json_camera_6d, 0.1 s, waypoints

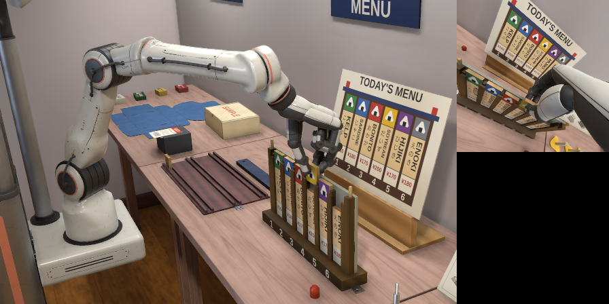R 199 31 1274, 10 93 37, 92 -22 32, 9, tips 21 50 177, 33 79 178, 9 81 178, -15 61 79, -31 60 72. Base. Camera 732, -8 -93 -36
{"arm": {"position": [0.199, 0.031, 1.274], "rotation": [-0.373, -0.308, 0.875, 0.923, -0.221, 0.315], "gripper": 0.009, "thumb": [0.021, 0.050, 0.177], "index": [0.033, 0.079, 0.178], "middle": [0.009, 0.081, 0.178], "ring": [-0.015, 0.061, 0.079], "little": [-0.031, 0.060, 0.072]}, "base": [0.000, 0.000, 0.000]}

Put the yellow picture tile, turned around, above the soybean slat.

{"arm": {"position": [0.200, 0.032, 1.275], "rotation": [-0.373, -0.307, 0.876, 0.923, -0.219, 0.316], "gripper": 0.027, "thumb": [0.021, 0.042, 0.176], "index": [0.033, 0.091, 0.178], "middle": [0.009, 0.092, 0.178], "ring": [-0.015, 0.059, 0.084], "little": [-0.031, 0.058, 0.075]}, "base": [0.000, 0.000, 0.000]}
